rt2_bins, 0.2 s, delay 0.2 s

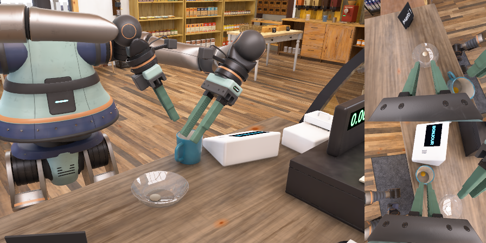R 409 221 1012, 13 43 -89, 99 -8 11, 8. L 532 202 1014, 4 -64 -76, -100 -5 -1, 29. Camera 1078 -116 1299, -81 44 -38, 47 88 1

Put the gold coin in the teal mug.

0 127 127 130 128 128 128 128 128 128 128 128 128 128 163
